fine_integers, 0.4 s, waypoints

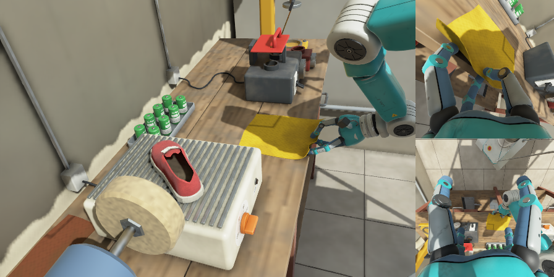R 352 50 1158, 0 0 -100, 0 100 0, 126, tips 0 -73 123, 72 0 123, 0 72 123, -72 0 123. L 453 329 833, 68 59 -43, 32 28 90, 0, tips 0 5 122, 63 0 123, 0 -7 123, -63 0 123. Camera -120 839 1394, 77 -27 -58, -41 -90 -12
35153,4976,115765,-11,-31406,-7,12610,0,-7254,12322,7235,0,12329,0,7236,12329,-7235,0,12329,45283,32909,83346,9615,21274,13445,0,0,497,12180,6263,0,12287,0,-729,12263,-6276,0,12320

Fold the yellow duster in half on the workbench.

35138,4984,115769,-13,-31415,-8,12610,0,-7253,12323,7235,0,12329,0,7235,12329,-7235,0,12329,45523,33247,84376,10022,21830,12999,0,0,-45,11801,6253,0,12296,0,-357,12126,-6245,0,12311
